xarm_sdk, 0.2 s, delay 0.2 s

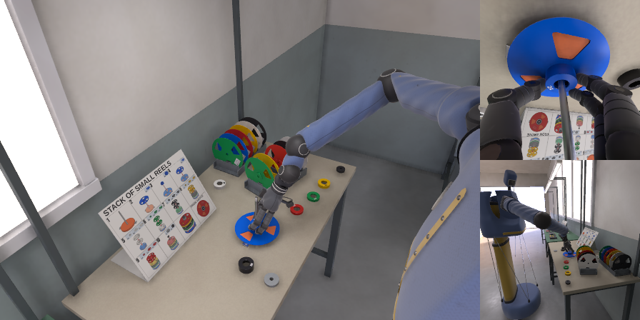R 702 -225 41, 37 30 -88, -44 89 11, 43, tips 0 -33 176, 15 35 177, -15 28 177. Base. Camera 208 611 1040, 45 -68 -58, -85 -52 -4
arm.set_servo_cartesian([701.5, -225.2, 41.4, 172.6, 27.8, -156.9])
arm.set_gripper_position(238)
arm.move_thumb(0.0, -33.5, 175.9)
arm.move_index(15.2, 35.5, 177.4)
arm.move_middle(-15.2, 28.1, 176.8)
base.move(0.0, 0.0, 0.0)

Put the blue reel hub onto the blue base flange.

arm.set_servo_cartesian([700.6, -225.7, 41.6, 172.8, 27.6, -156.8])
arm.set_gripper_position(266)
arm.move_thumb(0.0, -36.5, 176.1)
arm.move_index(15.2, 38.3, 178.0)
arm.move_middle(-15.2, 30.6, 177.1)
